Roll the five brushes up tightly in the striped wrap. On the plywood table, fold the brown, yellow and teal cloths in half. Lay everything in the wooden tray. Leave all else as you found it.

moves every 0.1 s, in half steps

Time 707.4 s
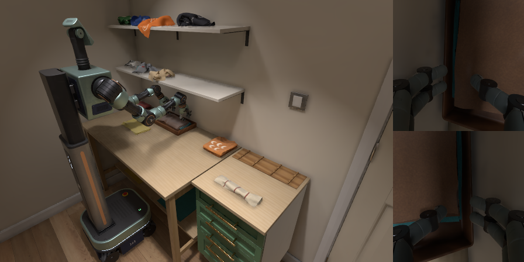C528 R473682649512588546564458564029t500476646i512523647m488522647e415641561 L438682683547588510436542436030t500524646i512478647m488477646e350641626

R496486496506500498500 L496486496503502492500
R497492497504498499500 L497492497
hold
R499498499501500499500
hold
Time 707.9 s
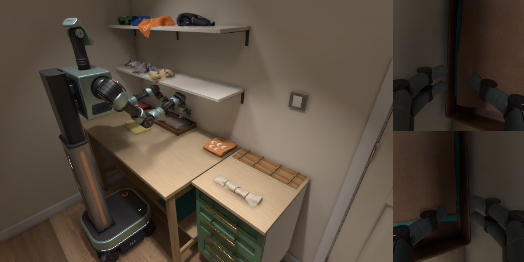C528 R472680649512586549563455563029t500476646i512523647m488523647e413642560 L438680683550586511437545437030t500524646i512478647m488477646e349642624

hold
hold
R494496490503500500500t500499500 L491496492500500497500i500499500
R484496479506498500500t500498500i500502500m500502500 L478494485502502493500t500502500i500498500m500498500
R471494461513494499500 L461492471501504489500
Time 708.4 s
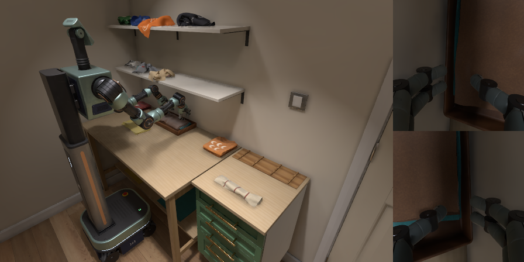C528 R471680648513585551563454563030t500476646i512523647m488523647e411645558 L437680682552585511437546437030t500524646i512477647m488477646e346645622

R461490447517492501500t500498500i500502500m500502500 L447490462499506484500t500502500i500498500m500498500
R452488441515492502500 L442490456498508486500
R452488443512494505500t500498500i500501500m500502500 L443490454498506489500t500501500i500498500m500498500
R452490443508494506500i500501500 L443490454496504493500t500501500m500499500
R452490446501496507500i500502500 L445490453493504498500t500502500i500498500m500498500
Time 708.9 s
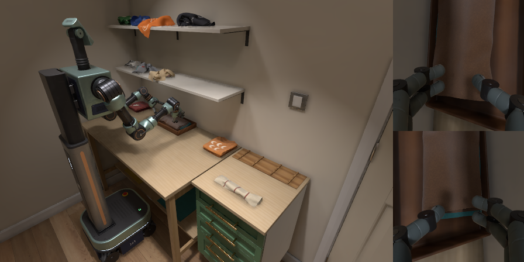C528 R459677632507578562560447560035t500473646i512525647m488526647e401655542 L421677670562578507440553440035t500526646i512474647m488474647e331655612

R452488446500496508500 L446488452491504502500m500499500
R452488446498496510500t500499500m500501500 L446488452490504501500m500499500
R452488446498496513500i500501500 L447488453489504502500m500499500
R452488446496496514500t500499500i500501500m500501500 L446488452484504503500t500501500i500499500
R452488449495496515500 L447488453483504505500m500499500
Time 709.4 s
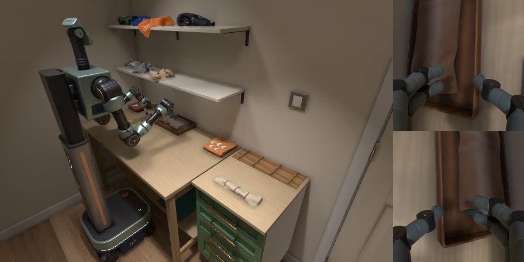C528 R447674619498579561563453562038t500472646i512527647m488527647e394659531 L408674658561579499438547438038t500528646i512473647m488473647e321659605

R453488451496496517500 L450488453483504505500
R464492462496496514500 L462490464487504504500
R476494476497498508500 L476494476493504504500
R489496491498498504500 L491496490
R497498497 L497498497497500500500
